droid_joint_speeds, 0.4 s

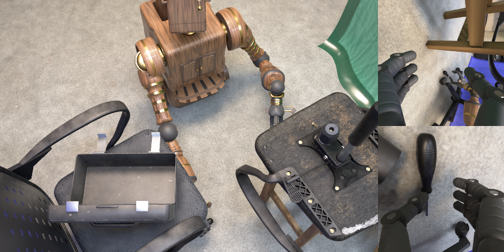R joints 55 5 31 4 -61 -23, 812 -301 70, 41 -1 -91, 87 32 38, 41, tips 0 -30 145, 23 28 146, 0 28 147, -23 28 146. L joints 1 28 127 40 -64 164, 576 232 256, 77 -38 -51, 37 -39 85, 79, tips 0 49 145, 23 -48 146, 0 -48 147, -23 -48 147. Torso joints 10. Camera 1211 -433 2043, -43 14 -89, 40 91 -5

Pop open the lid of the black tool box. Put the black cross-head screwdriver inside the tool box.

[0.02, -0.01, -0.20, 0.03, 0.15, -0.04, 0.67, 0.000, 0.000, 0.000, 0.000, 0.000, 0.000, 0.000, 0.000, 0.000, 0.000, 0.000, 0.000, 0.00, 0.01, 0.00, 0.00, 0.01, 0.00, 0.37, 0.000, 0.000, 0.000, 0.000, 0.000, 0.000, 0.000, 0.000, 0.000, 0.000, 0.000, 0.000, 0.000]
